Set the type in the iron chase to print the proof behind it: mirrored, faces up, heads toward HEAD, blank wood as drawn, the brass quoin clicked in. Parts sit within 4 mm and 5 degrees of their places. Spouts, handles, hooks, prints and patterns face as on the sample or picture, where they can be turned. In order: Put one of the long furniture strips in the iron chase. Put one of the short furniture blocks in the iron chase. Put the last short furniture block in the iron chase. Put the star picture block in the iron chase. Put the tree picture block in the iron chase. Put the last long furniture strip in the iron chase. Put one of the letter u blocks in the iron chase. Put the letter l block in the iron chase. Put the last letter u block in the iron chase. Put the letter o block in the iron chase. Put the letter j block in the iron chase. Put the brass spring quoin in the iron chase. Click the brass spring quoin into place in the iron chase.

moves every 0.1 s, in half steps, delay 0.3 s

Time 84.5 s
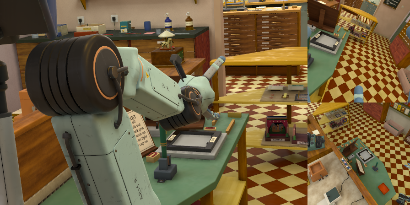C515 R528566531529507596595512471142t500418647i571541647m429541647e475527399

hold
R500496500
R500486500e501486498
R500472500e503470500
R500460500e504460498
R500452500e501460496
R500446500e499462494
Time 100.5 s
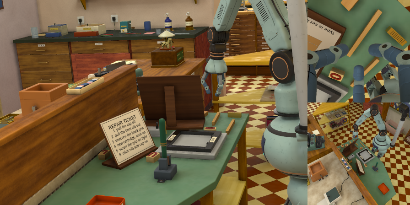C515 R561629747492600505596509475036t500474646i522513647m478513647e590501692

R500530500500502497500
R500514500
hold
hold
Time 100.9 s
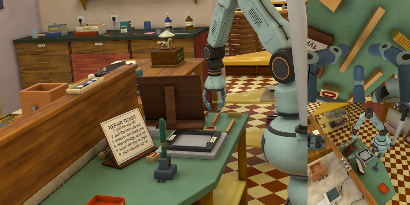C515 R561646747500600500595500470036t500474646i522513647m478513647e582511704

hold
R503510500
R504520498
R502524497
R501524498
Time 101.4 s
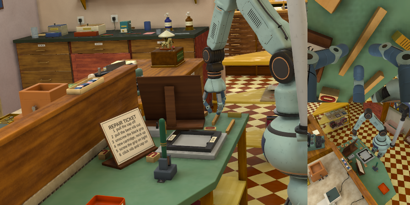C515 R561647747500600500595500470036t500474646i522513647m478513647e581512704

R500520500
R500514500
hold
R500502500
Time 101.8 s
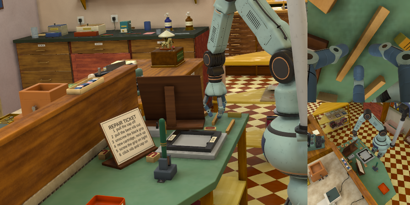C515 R562652747500600500595500470036t500474646i522513647m478513647e580514707

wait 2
Rt500506500i495497500m505497500
Rt500512500i490494500m510494500
Rt500512500i490494500m510494500
Rt500502499i496498498m504498498
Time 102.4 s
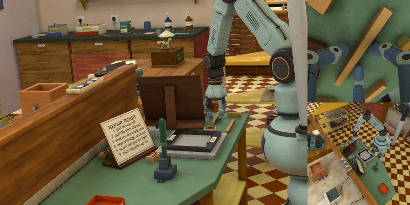C515 R562654747500600500595500470036t500474646i522513647m478513647e579516708

Rt500503498i495497497m505497497
hold
Rt500506498i497497499m503497499
hold
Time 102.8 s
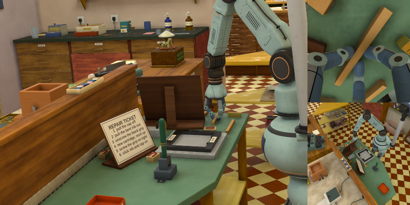C515 R562654747500600500595500470017t500483647i514509647m486509647e579516708

Rt500505499i497497499m503497499
hold
hold
R500486500
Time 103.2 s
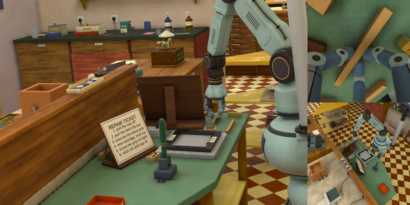C515 R562654747500600500595500470014t500484646i512508645m488508645e579516708

R500472500500498500500
R502454497500496500500
R504438491502490501500
R513430475505472504500
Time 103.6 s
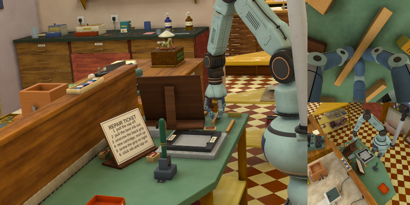C515 R562652747500600500595500470013t500483647i511508645m489508645e580514706

R522430459506454505500
R523438450508442506500
R520450445509438504500
R515458444509436501500
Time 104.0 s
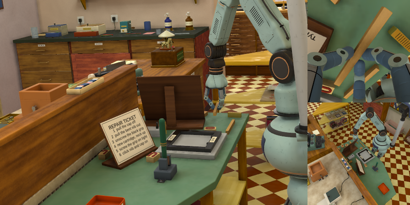C515 R563640744499600502598502480013t500483647i511508645m489508645e585506698

R512462442507434497500
R508468444505436496500
R504472444504436498500
R495476445502436497500
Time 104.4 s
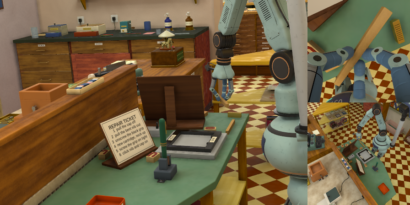C515 R567628733493599508596504526013t500483647i511508645m489508645e594496682

R489482447502436494500
R477492449500436493500
R469500451500436493500
R462506453500436493500
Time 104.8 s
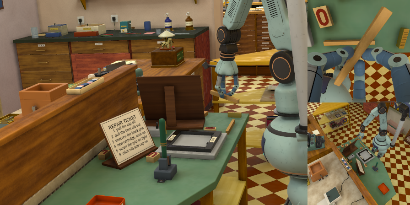C515 R568622720492599508572500569013t500483647i511508645m489508645e601491669

R459512451499436494500
R459516448498436496500
R460518446500436497500
R459522444500436497500
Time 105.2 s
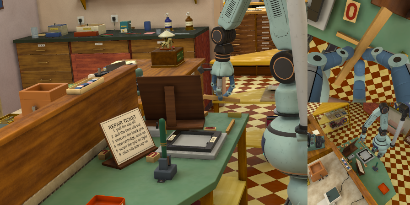C515 R561621709494600506530496595013t500483647i511508645m489508645e601490665

R463524442497436498500
R464524440496436499500
R467526437496436499500
R467526437494436498500
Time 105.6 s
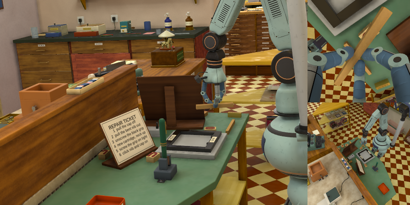C515 R551626696496600503475496597013t500483647i511508645m489508645e594492666

R467528437494436498500
R470532439494440498500
R474532444494446498500
R478530455493456500500
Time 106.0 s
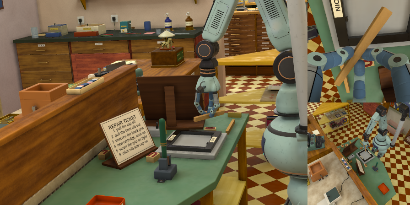C515 R545631683497600499437499577013t500483647i511508645m489508645e588494666

R484526464493466500500
R488522476494476501500
R492516484497484500500
R497508493498492499500
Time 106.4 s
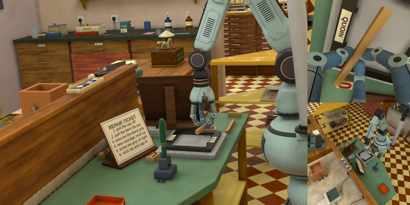C515 R539638671500600494411503545013t500483647i511508645m489508645e578498665

hold
R500500500499500502500
hold
hold
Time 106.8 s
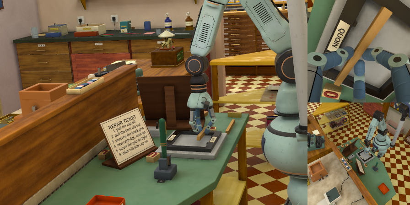C515 R537642667501600492406504533013t500483647i511508645m489508645e573501665

R500508500500500497500
R498514499499500494500
R497516498497500493500
R496516499
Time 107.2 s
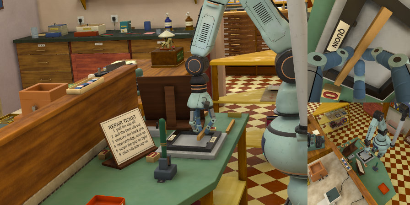C515 R537642667501600492406503533013t500483647i511508645m489508645e573501665

R499510502
R502504504501500498500
R502504501508500496500
R498508499514500495500
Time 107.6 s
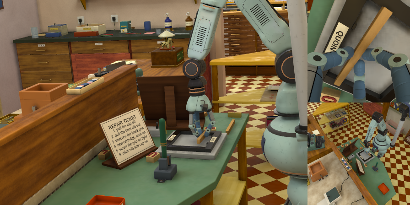C515 R537645667505599490406507532013t500483647i511508645m489508645e568503666

R497510498511500498500
R498510499
R501510498
R501510498
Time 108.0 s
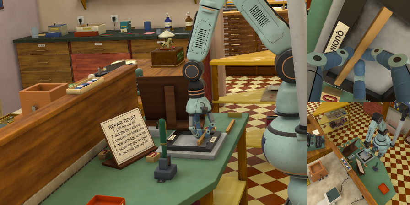C515 R537647667507600497406508533013t500483647i510508645m489508645e566505664

hold
hold
hold
Rt500504498i499498499m501498499
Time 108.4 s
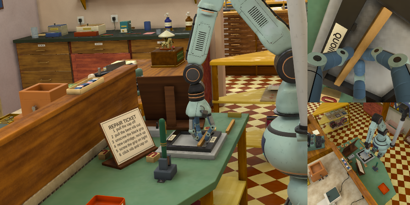C515 R537649667507600498406508533013t500483647i510508645m489508645e564506664

Rt500500499i503500500m497500500
Rt500497499i507502501m494502501
Rt500496500i508503502m493503502
Rt500496500i507503501m493503501
Ri503502500m496501500
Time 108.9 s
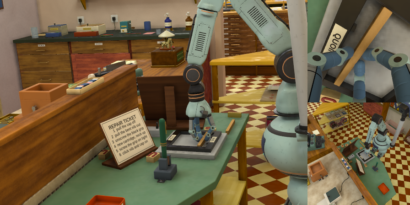C515 R537649667507600498406507533015t500482647i511508645m488508645e564506664

Rt500499500i501500500
hold
hold
R500488500t500488500i511506500m489507500
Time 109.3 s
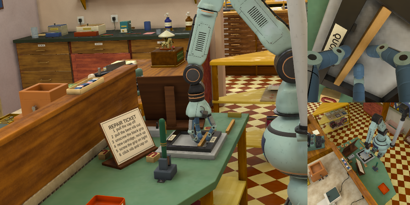C515 R537649667507600498406507533028t500478647i519511646m481510646e564506664

R499472502t500481500i517510500m484510501
R495452504502496501500
R487440508501490506500m491505500
R468444517502474514500
R449454530506458522500
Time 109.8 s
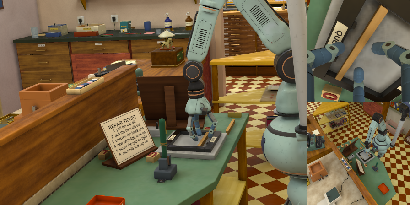C515 R536645667507600498406507533054t500464647i530517647m470517647e567504664

R436470538510448527500
R431480541513444527500
R428486542515442523500
R427490543518440520500
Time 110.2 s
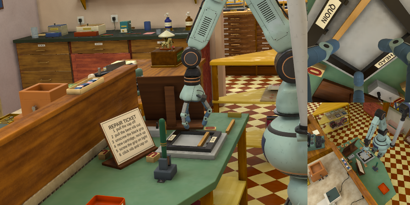C515 R528633672494600501401494509066t500459647i536520647m465520647e577498663

R424494544520438517500
R421494544521438512500
R420494546523438506500
R420496543523438502500
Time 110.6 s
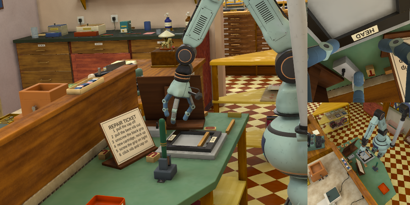C515 R511631682476597506409480464066t500459647i536520647m464520647e576499665

R420498539523440499500
R422498537520438497500
R419502533517436493500
R419510528515438489500
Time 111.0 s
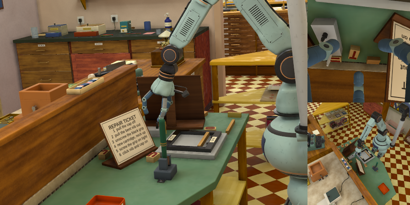C515 R493630692469595509437487424066t500459647i536520647m464520647e569504669

R414522520512438484500
R411536510507440480500
R414548485502454477500
R423552460500466476500
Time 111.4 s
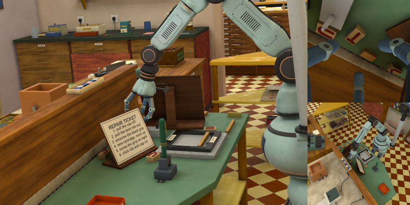C515 R475631698473596506479500402066t500459647i536520647m464520647e558513673

R446544449501480481500
R466536451501492486500
R480526463501498491500
R489518477501500496500
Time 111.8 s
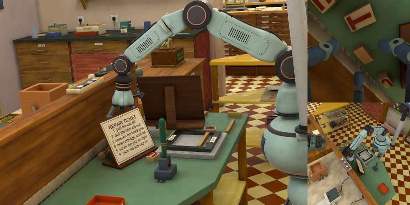C515 R459642693490600501512502401066t500459647i536521647m464520647e540534675

R495508489
hold
hold
R504512501499494502500
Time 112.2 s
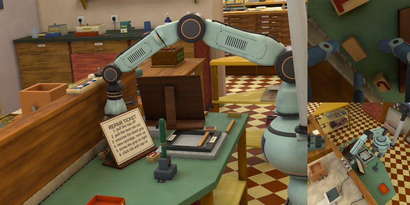C515 R455647686497600501514502401066t500459647i536521647m464520647e534545671

R508526499499490502500
R506528499
R502524501500498500500
R499518502500498500500
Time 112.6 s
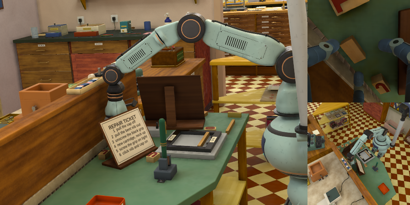C515 R456650686496600501517501402066t500459647i536521647m464520647e533545671

R500512500
R500506500
hold
R500502500
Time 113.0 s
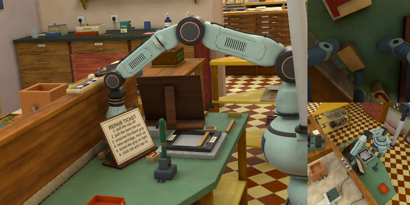C515 R456654686496600501519501402066t500459647i536521647m464520647e533548671

hold
hold
hold
Rt500505500i496498500m504498500
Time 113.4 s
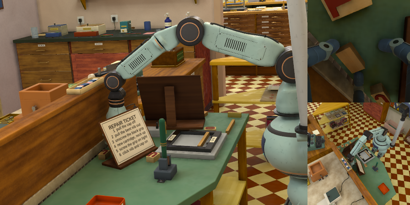C515 R456654686496600501519501402066t500459647i536521647m464520647e532548671

hold
Rt500505500i496498500m504498500
Rt500505500i496497500m504498500
Rt500505500i496497500m504498500
Rt500501500i496497500m500499500
Rt500499500i496498500m499500500
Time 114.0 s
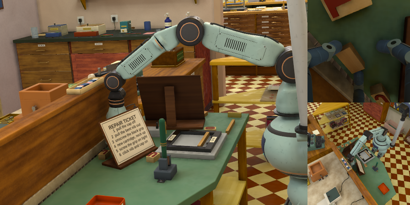C515 R456654686496600501519501402058t500464647i532519647m468519647e532548671

Ri495498500
Ri495498500
Ri496498500
Ri496497500
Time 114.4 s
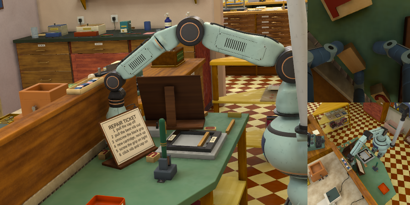C515 R456654686496600501519501402053t500465647i528516647m468519647e532548671

Ri496497500
Ri496497500
Ri495498500
Ri495498500
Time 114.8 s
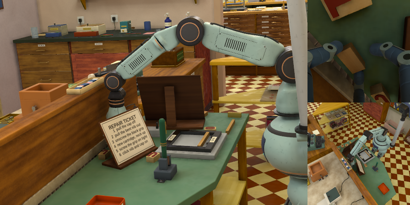C515 R456654686496600501519501402050t500465647i523513647m468519647e532548671

Ri495498500
Ri496497500
Ri496497500
Ri495497500
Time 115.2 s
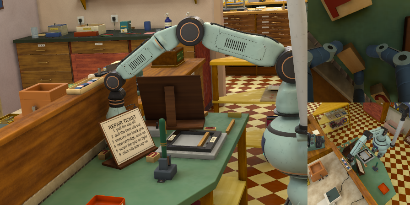C515 R456654686496600501519501402046t500465647i518510647m468519647e532548671

Ri495497500
Ri495497500
Ri495497500
Ri495497500
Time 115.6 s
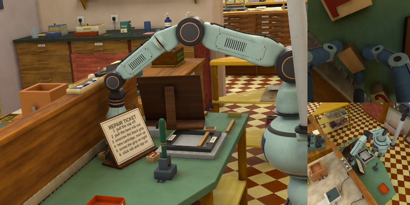C515 R456654686496600501519501402042t500465647i513507647m468519647e532548671

Rt500501500m501499500
Rt500505499i496498497m506496499
Rt500509498i492496494m510494497
Rt500507498i494497496m508495498
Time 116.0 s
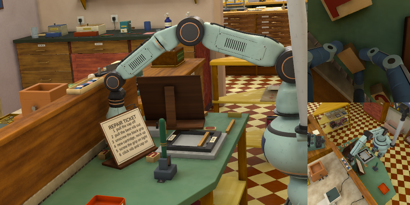C515 R456654686496600501519501402038t500465647i507504647m468519647e532548671

Ri495497497
Rt500506498i497498498m507494498
hold
Rm507493498
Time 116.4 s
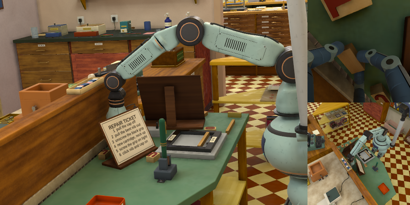C515 R456654686496600501519501402032t500467647i503502645m470519646e532548671

R500492500
R500480500t500507498
R502464501
R503448507500502503500
